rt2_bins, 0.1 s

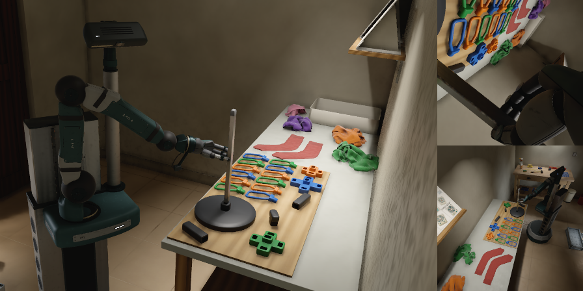R 256 491 1102, 81 55 -18, -57 82 -9, 17, tips 15 28 124, 20 60 125, 5 59 126. Base. Camera 1338 -367 1727, -74 55 -39, 57 82 7

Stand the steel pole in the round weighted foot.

0 128 128 128 128 128 128 249 128 128 128 128 128 128 128 128 128 128 128 128
